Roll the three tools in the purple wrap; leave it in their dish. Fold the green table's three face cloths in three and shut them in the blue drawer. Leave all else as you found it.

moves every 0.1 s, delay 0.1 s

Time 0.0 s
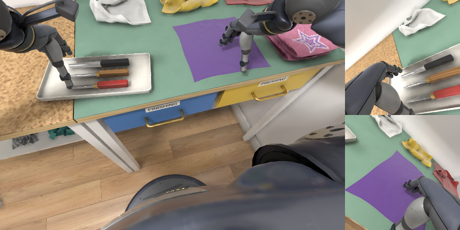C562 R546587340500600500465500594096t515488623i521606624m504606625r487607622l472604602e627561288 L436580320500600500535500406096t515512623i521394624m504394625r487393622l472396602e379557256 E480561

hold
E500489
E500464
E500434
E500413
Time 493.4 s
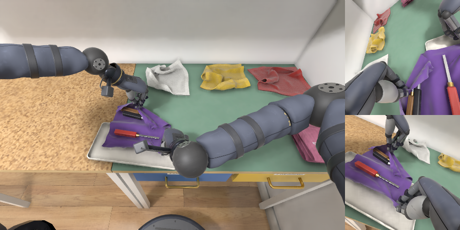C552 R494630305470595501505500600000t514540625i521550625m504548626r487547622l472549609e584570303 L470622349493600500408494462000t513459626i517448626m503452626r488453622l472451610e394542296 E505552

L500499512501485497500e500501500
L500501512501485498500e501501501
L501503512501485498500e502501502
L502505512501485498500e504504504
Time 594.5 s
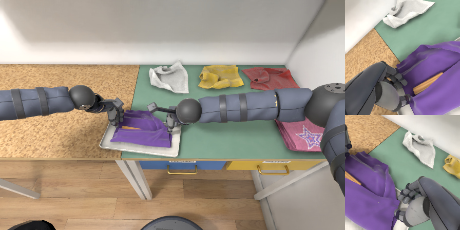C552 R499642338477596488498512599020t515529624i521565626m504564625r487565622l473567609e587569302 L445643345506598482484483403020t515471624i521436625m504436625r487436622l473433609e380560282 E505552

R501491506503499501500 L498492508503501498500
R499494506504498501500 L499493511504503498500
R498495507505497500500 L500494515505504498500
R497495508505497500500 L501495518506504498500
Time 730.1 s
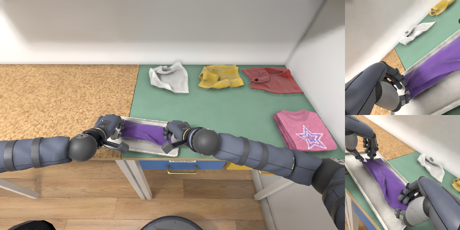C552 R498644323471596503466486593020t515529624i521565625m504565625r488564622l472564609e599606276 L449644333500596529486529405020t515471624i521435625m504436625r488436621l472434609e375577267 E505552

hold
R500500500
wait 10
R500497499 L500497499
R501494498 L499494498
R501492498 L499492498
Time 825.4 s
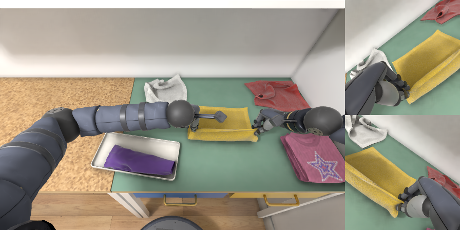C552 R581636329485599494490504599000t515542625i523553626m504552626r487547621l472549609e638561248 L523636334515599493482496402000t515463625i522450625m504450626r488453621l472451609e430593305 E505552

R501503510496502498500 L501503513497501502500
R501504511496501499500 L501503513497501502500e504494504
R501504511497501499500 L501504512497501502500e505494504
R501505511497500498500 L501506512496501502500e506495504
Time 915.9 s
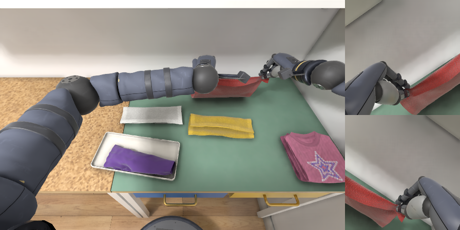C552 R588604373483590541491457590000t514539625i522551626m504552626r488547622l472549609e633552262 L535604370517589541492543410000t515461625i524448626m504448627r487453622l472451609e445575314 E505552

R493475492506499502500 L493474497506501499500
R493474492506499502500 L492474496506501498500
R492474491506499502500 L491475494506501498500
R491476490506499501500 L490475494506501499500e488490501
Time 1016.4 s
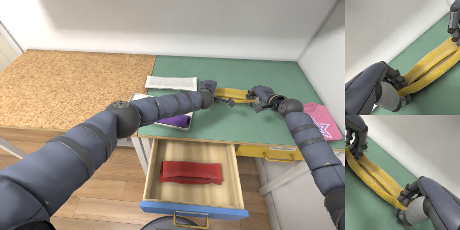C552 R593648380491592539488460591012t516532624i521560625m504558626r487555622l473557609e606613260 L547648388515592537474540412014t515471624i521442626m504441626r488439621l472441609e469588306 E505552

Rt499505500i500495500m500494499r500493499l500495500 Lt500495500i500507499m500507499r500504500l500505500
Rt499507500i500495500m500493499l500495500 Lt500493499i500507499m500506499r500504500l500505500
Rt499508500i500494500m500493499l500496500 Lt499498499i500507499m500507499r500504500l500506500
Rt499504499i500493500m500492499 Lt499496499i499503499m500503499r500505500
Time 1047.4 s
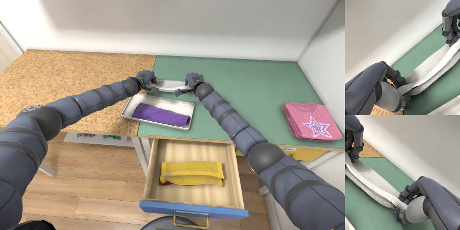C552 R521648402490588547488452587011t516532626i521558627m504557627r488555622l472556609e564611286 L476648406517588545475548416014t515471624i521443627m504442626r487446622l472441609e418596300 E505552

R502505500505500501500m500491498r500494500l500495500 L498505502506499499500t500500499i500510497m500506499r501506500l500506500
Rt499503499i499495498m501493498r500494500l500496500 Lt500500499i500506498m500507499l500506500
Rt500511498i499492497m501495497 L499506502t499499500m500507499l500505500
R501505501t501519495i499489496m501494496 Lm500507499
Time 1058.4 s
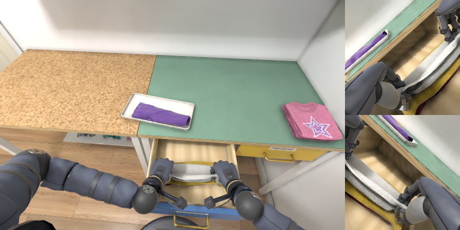C552 R544673300494598520486479597005t516533624i522554626m504553626r487547622l472549609e611618214 L499673302509598519472521406005t516471625i520451625m505451626r488453622l472451610e410610283 E505552

R502500500497500499500t499491500i500515500m499515500r498524501l498522502e503498506 L499500500497500501500t499504499i501481502m499481500r499478502l498477501
R501500500497500500500t499481500i499526500m500526500r499526500l500529500 L499499500497500501500t498514499i499473500m500473499r500471500l500470500
R500500500497500500500t499479500i499521498m500520499r501518499 L499499500497500501500t498518500i499477499m500477499r501481499
R500499500497500500500t499487500r502510499 L500499500497500501500t499512500i499486498r501492498
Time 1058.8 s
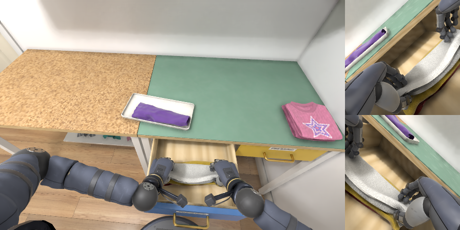C552 R545673300494599516486483598037t515521625i521574627m504574627r486572623l471575611e612618216 L498673302508599515472517405035t515479624i521429626m504428626r487427623l471425611e409609283 E505552

R500499500497500499500t500496500i500503499r501506499l501504499 L501499500498500501500t500504500i500495499r500495499l501496499
R500499499497500499500 L501499500498500501500m500499500
R499499499498500500500t500501500r500502500 L500499500498500501500
R500499500498500500500 L500499499498500501500
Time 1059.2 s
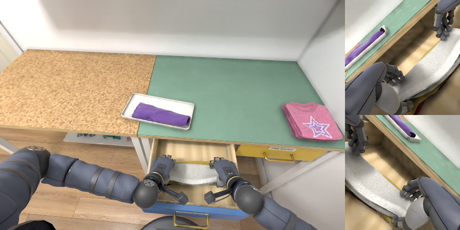C552 R545673300495599512486488598051t515514624i521580625m504579625r487580621l473582609e612618218 L498673301507599511472513405050t515486624i521421625m504420625r487420622l473418609e410609284 E505552

R500499500 L500499499498500500500
R500499499499500500500 L500499499498500500500
R500499498498500500500 L500499499498500501500
R500499499498500500500
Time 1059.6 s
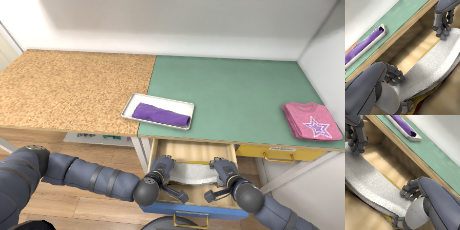C552 R545673299495599510486490599050t515514624i521580625m504579625r487580622l473582609e612618218 L498673301506599509472510404050t515486624i521421625m504420625r487420622l473418609e410608285 E505552

R500499500498500500500 L500499499498500500500
R500499499
R500498499499500499500 L499499499499500500500
R500499499498500499500 L499499499498500501500
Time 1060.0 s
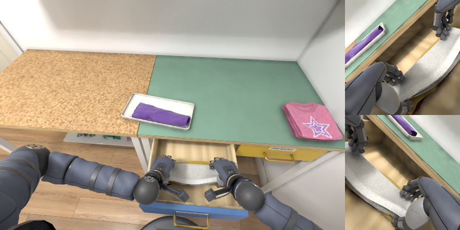C552 R545672299496600507486492599050t515514624i521580625m504579625r487580622l473582609e613617219 L498672300506600506472508404050t515486624i521421625m504420625r487420622l473418609e410608285 E505552

R500499499498500500500 L500498499
R500499499498500500500 L500498499499500500500
R500498498 L500499498498500500500
R500498498499500500500 L499499498498500501500
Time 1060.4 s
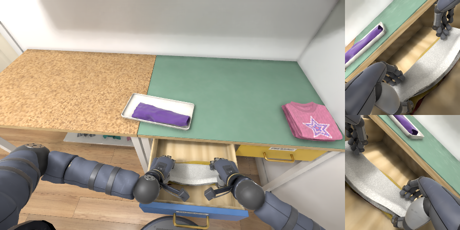C552 R545672298496600504486495599050t515514624i521580625m504579625r487580622l473582609e613617220 L498672300505600504472505404050t515486624i521421625m504420625r487420622l473418609e410608285 E505552

hold
R500500500499500500500
hold
hold
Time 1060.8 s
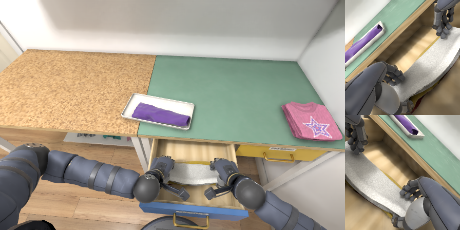C552 R545672298496600503486497599050t515514624i521580625m504579625r487580622l473582609e613617221 L498671299504600503472504404050t515486624i521421625m504420625r487420622l473418609e410607286 E505552

R500495500 L500495500
R500490500 L500490500e499495505
R500487500 L500487500
R500486500 L500486500
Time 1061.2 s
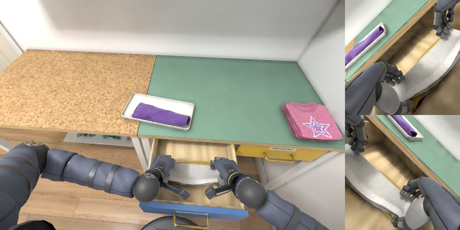C552 R545668298496600503486496599050t515514624i521580625m504579625r487580622l473582609e614617221 L498668299504600503472504404050t515486624i521421625m504420625r487420622l473418609e409606287 E505552

R501484500 L499484500
R501482500501500500500 L498483500
R502481501 L498481502501500499500
R504479502501500500500 L497479504e495490505
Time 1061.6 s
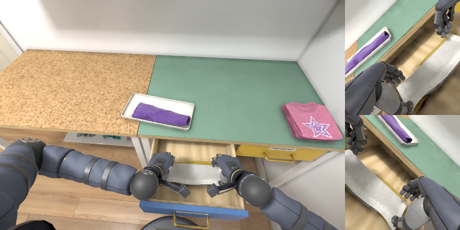C552 R545660298496600504486496599050t515514624i521580625m504579625r487580622l473582609e615615222 L497660300505600503472505404050t515486624i521421625m504420625r487420622l473418609e408604288 E505552

R506477503501500500500 L495477504501500500500e495488507
R507475503501500500500 L494475505502500500500e493487506
R508473503502500500500 L493473507
R508474504 L493473507501500500500
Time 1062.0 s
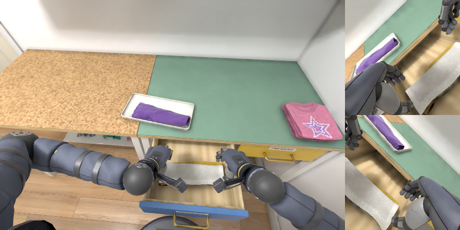C552 R548649300496600506486493599050t515514624i521580625m504579625r487580622l473582609e619611224 L495649302505600505472507404050t515486624i521421625m504420625r487420622l473418609e405598290 E505552

R505484502 L495484504
hold
L500500500
L500500500
hold
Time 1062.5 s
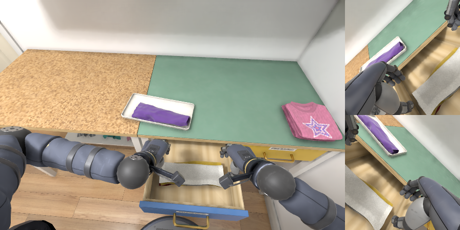C552 R550645300496600507486493599050t515514624i521580625m504579625r487580622l473582609e621610226 L493645303505600506472507404050t515486624i521421625m504420625r487420622l473418609e404596291 E505552

hold
B496500500
B485500500
B471500500
B457500500
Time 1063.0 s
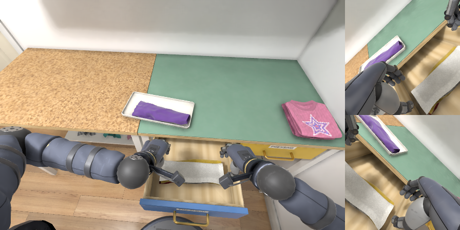C553 R550646299496600506486494599050t515514624i521580625m504579625r487580622l473582609e620610224 L493646303505600505472506404050t515486624i521421625m504420625r487420622l473418609e403596289 E505552

B448500501
B443500501
B444500501
R500500501 B450500501
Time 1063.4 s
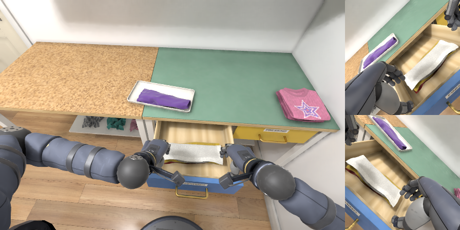C552 R550645300496600507486493599050t515514624i521580625m504579625r487580622l473582609e621610226 L493645304505600506472507404050t515486624i521421625m504420625r487420622l473418609e404596291 E505552

B461500501
B474500500
hold
hold
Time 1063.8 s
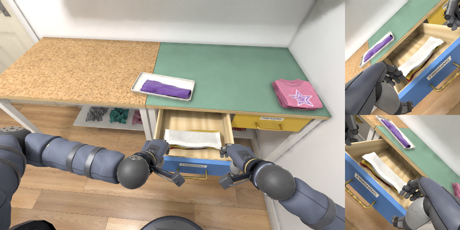C552 R550645301496600507486492599050t515514624i521580625m504579625r487580622l473582609e621610228 L493645304505600506472507404050t515486624i521421625m504420625r487420622l473418609e404596293 E505552

hold
hold
hold
hold
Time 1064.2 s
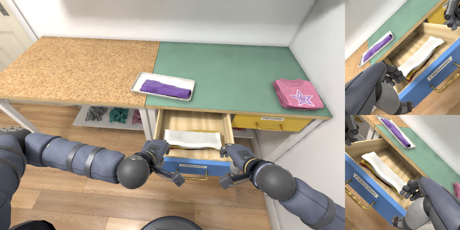C552 R550645300496600507486493599050t515514624i521580625m504579625r487580622l473582609e621610226 L493645304505600506472507404050t515486624i521421625m504420625r487420622l473418609e404596291 E505552

hold
hold
hold
hold
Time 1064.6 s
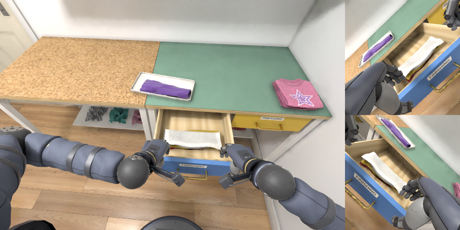C553 R550645300496600507486493599050t515514624i521580625m504579625r487580622l473582609e621610225 L493645303505600506472507404050t515486624i521421625m504420625r487420622l473418609e404596291 E505552

R500501494501501500500t500505500i500496500m500496500r500496500l500496500
R501504488502501500500i500495500m500495500r500495500l500495500
R501505486502501500500t500505500i500495500m500495500r500495500l500495500
R501506487502501500500t500504500i500495500m500495500r500495500l500495500
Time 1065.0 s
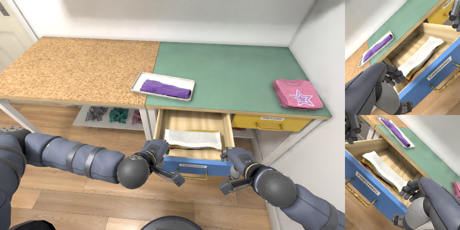C552 R550647296496600509488491599041t515519624i521575625m504575625r487575622l473577609e621609221 L493645303505600506472507404050t515486624i521421625m504420625r487420622l473418609e404596291 E505552

R500507489502501500500t500504500i500496500m500495500r500495500l500495500
R500508490502501501500t500504500i500496500m500495500r500495500l500495500
R500508492502501501500t500504500i500496500m500495500r500495500l500495500
R500509493502501500500t500504500i500496500m500495500r500495500l500495500
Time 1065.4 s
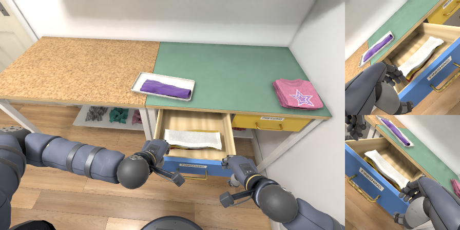C552 R550650292495599512489488599032t515523624i521570625m504569625r487570622l473571609e622608216 L493645303505600506472507404050t515486624i521421625m504420625r487420622l473418609e404596291 E505552

R500510495503501500500t500505500i500496500m500495500r500495500l500495500
R500510498504501500500t500505500i500496500m500495500r500495500l500495500
R500511499506502500500t500505500i500496500m500495500r500495500l500495500
R500513499508502500500t500505500i500496500m500495500r500495500l500495500
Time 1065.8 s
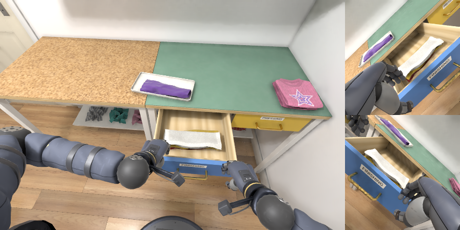C552 R550654291495598518491481598019t516529625i521565625m504562625r487563622l473564609e620608210 L493645303505600506472507404050t515486624i521421625m504420625r487420622l473418609e404596291 E505552

R500516498509501500500t499505500i500496500m500495500r500494500l500495500
R499517498509501500500t499505500i500496500m500495500r500494500l500495500
R499517499508501500500t500505500i500495500m500495500r500494500l500495500
R499518499508501500500t500505500i500495500m500495500r500494500l500495500
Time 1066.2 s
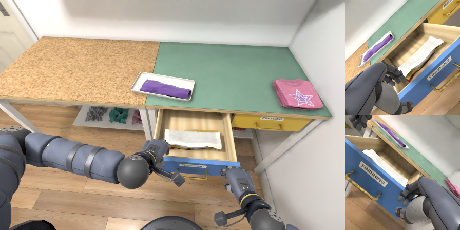C552 R550662291496595531493469595007t515535625i521559625m504555625r487555622l473558609e616610202 L493645303505600506472507404050t515486624i521421625m504420625r487420622l473418609e404596291 E505552

R500518499509501500500t500505500i500495500m500495500l500495500e487505484
R500517499509501500500t500505500i500495500
R499516499509501501500t500505500i500495500
R500516500509501501500t500505498i500498499m500498499
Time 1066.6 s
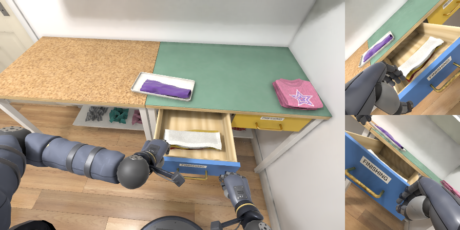C552 R550669291495590543495457590000t515541625i521553626m504551625r487551622l473553609e609613194 L493645303505600506472507404050t515486624i521421625m504420625r487420622l473418609e404596291 E505552

R500516503509501500500t502516494i499492497m501496498
R500516505509501500500t502519492i499490496m501495497
R500516507509502500500t501509497i500495498m500498499
R500516508509502500500t500502500i500498499m500499500
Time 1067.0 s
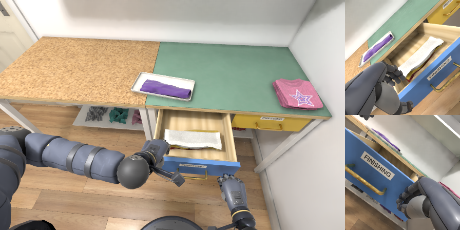C552 R550676293496583555497445583000t515545623i521553626m504550625r487551622l473553609e600617190 L493645303505600506472507404050t515486624i521421625m504420625r487420622l473418609e404596291 E505552

R500515509509501500500t500501499
R500514509508501500500
R500508506505501500500
R500502502502500500500
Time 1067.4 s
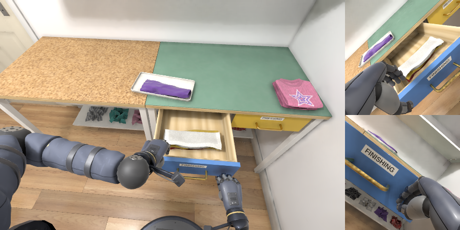C553 R550681297497577564498436577000t515543624i521553625m504550625r487551622l473553609e597621194 L493645303505600506472507404050t515486624i521421625m504420625r487420622l473418609e404596291 E505552

hold
hold
Rt500504499
hold
R500500504
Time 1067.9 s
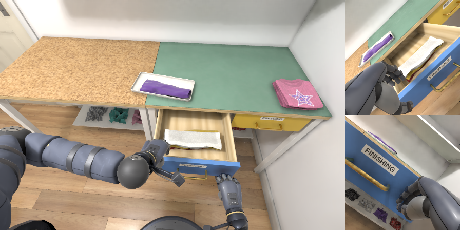C552 R550681297497577564498436577000t515543624i521553625m504550625r487551622l473553609e597621194 L493645303505600506472507404050t515486624i521421625m504420625r487420622l473418609e404596291 E505552

R501500511501500500500
R502500516
R502500517501500500500
R501499518
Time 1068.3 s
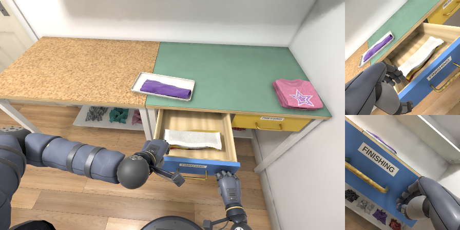C552 R550681301497576565498435576000t515543624i521553625m504547624r488550621l473553609e597622196 L493645304505600506472507404050t515486624i521421625m504420625r487420622l473418609e404596291 E505552

R502500521501500501500t500504499
R502500522m499503501
R502500522501500500500t500504499
R502500521
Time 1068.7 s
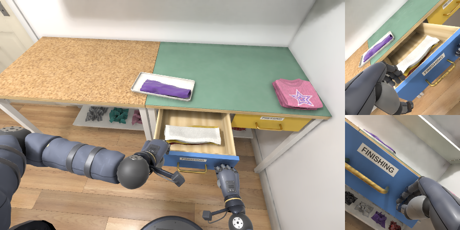C552 R550681310496575566498434575000t515542624i521553625m504546624r488549621l473553609e595625202 L493645304505600506472507404050t515486624i521421625m504420625r487420622l473418609e404596291 E505552

R503500521501500500500
R503500521501500500500
R503500521501500500500
R503499521
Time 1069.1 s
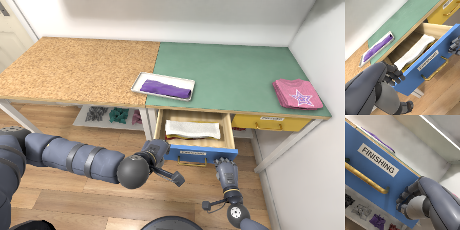C552 R551681317497574567498432574000t515542624i521553625m504546624r488549621l473553609e594627207 L493645304505600506472507404050t515486624i521421625m504420625r487420622l473418609e404596291 E505552

R503499521501500500500
R503500521
R503499521501500500500
R503499521501500500500
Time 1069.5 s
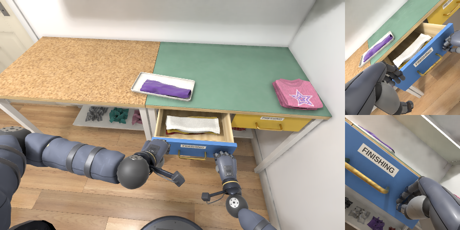C552 R552681325497573568498432573000t515542624i521553625m504546623r488549621l473553609e593629213 L493645304505600506472507404050t515486624i521421625m504420625r487420622l473418609e404596291 E505552

R503499521
R503499521501500500500
R503499521
R503499521501500500500t500503498
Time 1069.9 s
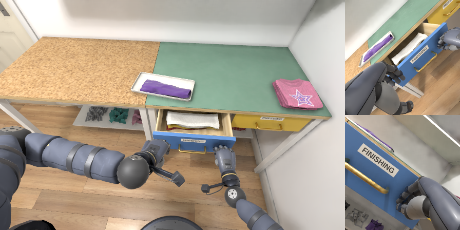C552 R552681332497572569498431572000t515542624i521553625m504546623r488549621l473553609e591631219 L493645304505600506472507404050t515486624i521421625m504420625r487420622l473418609e404596291 E505552

R503499521
R503499521
R503499521501500500500m500504502
R503499521
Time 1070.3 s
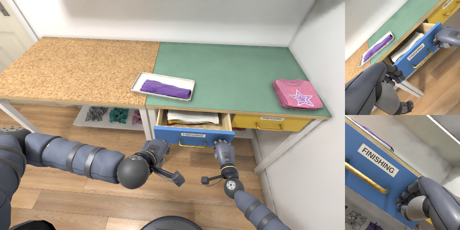C552 R553681339497571570498430571000t515542624i521553625m504546623r488549621l473553609e590631223 L493645304505600506472507404050t515486624i521421625m504420625r487420622l473418609e404596291 E505552

R503499521
R503499521
R503499521t500504499
R503499521501499500500
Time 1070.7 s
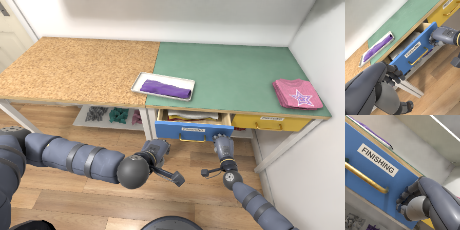C552 R553682347497571570498430571000t516542624i521553625m504546623r488549621l473553609e589632231 L493645304505600506472507404050t515486624i521421625m504420625r487420622l473418609e404596291 E505552

R503499521
R503499521m499505502
R502499521
R503499521501500500500
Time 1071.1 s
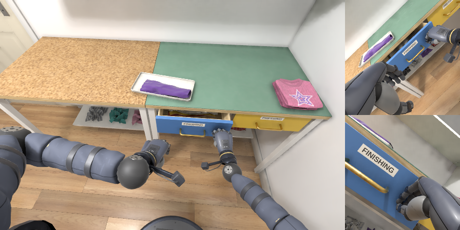C552 R554682355496570571498429570000t516542624i521553625m504546623r488549621l473553609e588631238 L493645304505600506472507404050t515486624i521421625m504420625r487420622l473418609e404596291 E505552

R503499521
R503499521
R503499521
R503499517
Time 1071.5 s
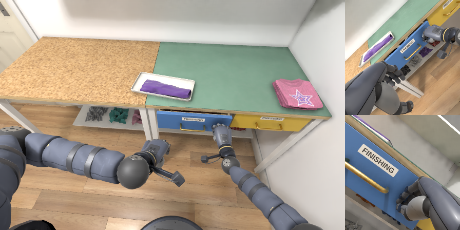C552 R554682362496570572498428570000t516542624i521553625m504546623r488549621l473553609e586630246 L493645304505600506472507404050t515486624i521421625m504420625r487420622l473418609e404596291 E505552

R502499510
hold
hold
R502499506
R502499508
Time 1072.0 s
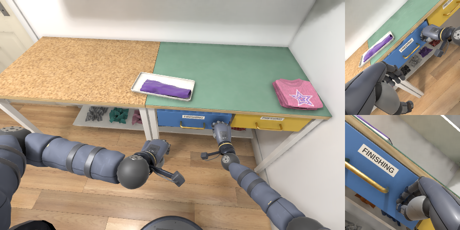C552 R555682364496570572498428570000t516542624i521553625m504546623r488549621l473553609e586630248 L493645304505600506472507404050t515486624i521421625m504420625r487420622l473418609e404596291 E505552

R502499509
R502499509
R502499509
R502499509
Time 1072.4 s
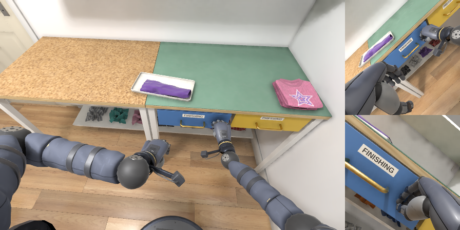C552 R555682366496570572498428570000t516542624i521553625m504546623r488549621l473553609e585629249 L493645304505600506472507404050t515486624i521421625m504420625r487420622l473418609e404596291 E505552

R502499509
R502499509
R502499509
R502499508
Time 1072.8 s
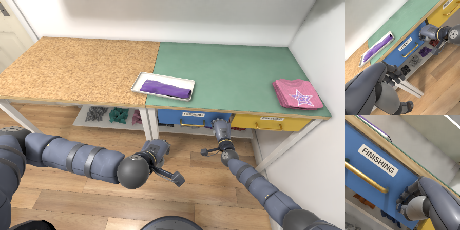C552 R555682369496570572498428570000t516542624i521553625m504546623r488549621l473553609e584629252 L493645304505600506472507404050t515486624i521421625m504420625r487420622l473418609e404596291 E505552

R502499506
hold
hold
R502499505
R502499507
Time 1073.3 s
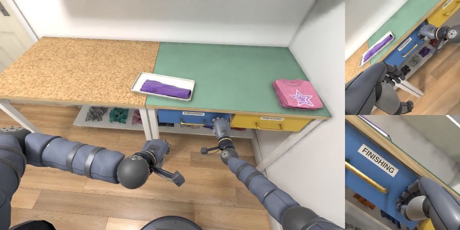C552 R555682370496570572498428570000t516542624i521553625m504546623r488549621l473553609e584628253 L493645304505600506472507404050t515486624i521421625m504420625r487420622l473418609e404596291 E505552

R502499508
R502499508
hold
hold
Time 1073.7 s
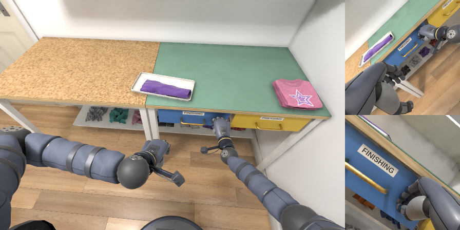C552 R555681371497569572498428569000t516541624i521552625m504544623r488547620l473553609e584628255 L493645304505600506472507404050t515486624i521421625m504420625r487420622l473418609e404596292 E505552

R502499500
R501499493
R500499487500500500500
R498500483
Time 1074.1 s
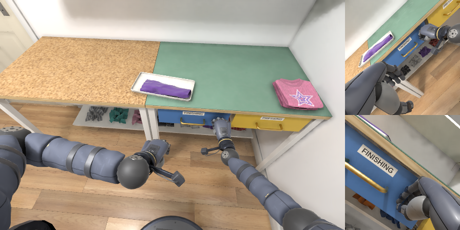C553 R555681367497569572498428569000t515543623i521553625m503550625r487551622l473553609e585629250 L493645303505600506472507404050t515486624i521421625m504420625r487420622l473418609e404596291 E505552

R498500482t501503499
R498500483m500500499e502504482
R499500483e502504482
R499500484m500499500e503503484
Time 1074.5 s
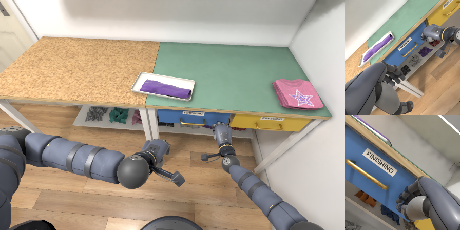C553 R554681359497570572498428570000t515543623i521553625m503550624r487551622l473553609e586631242 L493645303505600506472507404050t515486624i521421625m504420625r487420622l473418609e404596291 E505552

R500500490m501499500
hold
hold
hold
